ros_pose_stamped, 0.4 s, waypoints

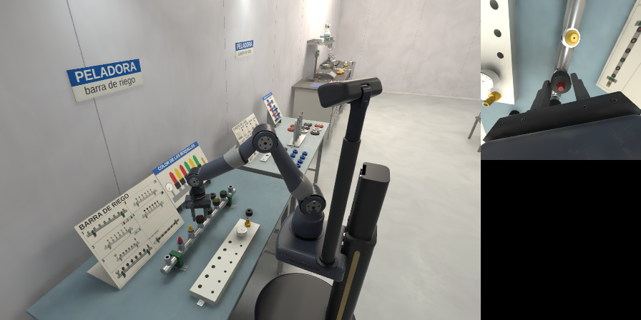R 516 212 114, 0 1 -100, 87 49 1, 41. Base. Camera -69 985 925, 38 -80 -47, -90 -43 -1
pose: {position: {x: 0.5157, y: 0.2122, z: 0.1137}, orientation: {x: -0.505, y: -0.863, z: -0.003, w: 0.001}}
gripper: {position: 0.0408}
base: {forward: 0.0000, left: 0.0000, turn_left: 0.000}

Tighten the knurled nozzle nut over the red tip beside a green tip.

pose: {position: {x: 0.5158, y: 0.2123, z: 0.1130}, orientation: {x: -0.508, y: -0.862, z: -0.003, w: 0.001}}
gripper: {position: 0.0281}
